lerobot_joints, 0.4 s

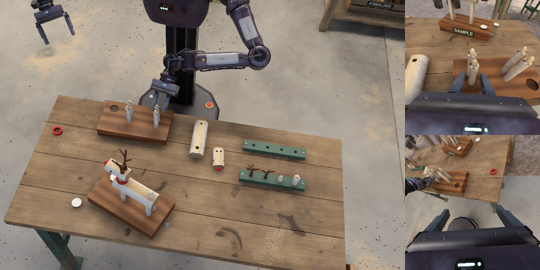R joints 67 134 -72 122 -46 43 -94, 319 -457 261, 52 44 -73, 32 -89 -32, 110. L joints 57 36 -88 118 -15 -73 -82, 503 0 109, 79 -15 -59, -18 -98 0, 35. Torso joints 740. Base. Camera 1550 259 1547, -55 -3 -83, -15 99 6
{"right_j1.pos": 67.5, "right_j2.pos": 134.5, "right_j3.pos": -71.7, "right_j4.pos": 121.9, "right_j5.pos": -46.0, "right_j6.pos": 43.1, "right_j7.pos": -93.5, "right_grip.pos": 100, "left_j1.pos": 56.8, "left_j2.pos": 35.6, "left_j3.pos": -88.5, "left_j4.pos": 117.8, "left_j5.pos": -15.4, "left_j6.pos": -73.1, "left_j7.pos": -81.8, "left_grip.pos": 32, "t1.pos": 739.6, "forward.pos": 0.0, "left.pos": 0.0, "turn_left.pos": 0.0}

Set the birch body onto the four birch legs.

{"right_j1.pos": 67.5, "right_j2.pos": 134.4, "right_j3.pos": -71.7, "right_j4.pos": 121.8, "right_j5.pos": -46.0, "right_j6.pos": 43.0, "right_j7.pos": -93.5, "right_grip.pos": 100, "left_j1.pos": 55.4, "left_j2.pos": 44.3, "left_j3.pos": -87.1, "left_j4.pos": 127.1, "left_j5.pos": -16.9, "left_j6.pos": -75.7, "left_j7.pos": -79.8, "left_grip.pos": 69, "t1.pos": 739.7, "forward.pos": 0.1, "left.pos": 0.1, "turn_left.pos": 0.0}
